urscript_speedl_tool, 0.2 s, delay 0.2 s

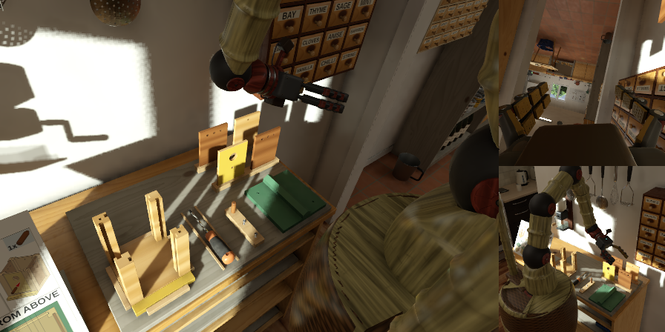R 219 392 704, 82 38 42, -53 26 81, 132. Base. Camera 739, 7 67 74, 100 -10 0

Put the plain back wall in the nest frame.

speedl(in_tool([-0.001, 0.000, 0.002, 0.00, 0.00, 0.00]), a=5)
rq_move(0)
set_base([-0.047, -0.085, 0.54])
